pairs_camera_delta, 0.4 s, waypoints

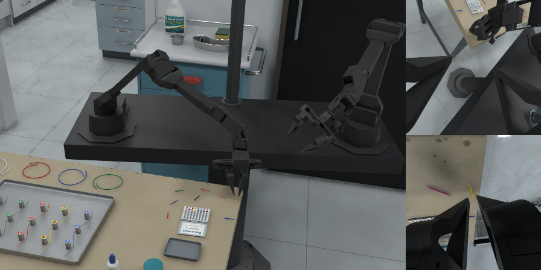R 106 181 1477, 0 99 10, 100 0 5, 12. L 292 24 1473, -72 65 23, -49 -72 49, 66. Camera 953, 3 -85 -52

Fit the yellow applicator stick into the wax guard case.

R: position x=-1 y=+13 z=+4 rotation rx=-0.3 ry=-0.1 rz=-0.3 | L: position x=+0 y=+0 z=+0 rotation rx=+0.1 ry=-0.1 rz=+0.0
